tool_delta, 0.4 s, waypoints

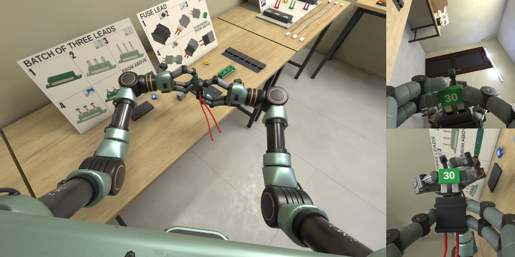R 29 423 449, -98 1 22, 1 100 0, 33, tips 0 -24 145, 12 27 147, -12 25 146. L 15 423 510, 99 -1 13, 2 -96 -26, 20, tips 0 21 130, 12 -12 129, -12 -19 131. Base. Camera 605, 0 82 57, 100 0 0

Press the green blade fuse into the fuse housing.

R500500500500500500485t500520492i500481494m500485495 L498500506500491498484t500494498i500500500m500508496 B500500500
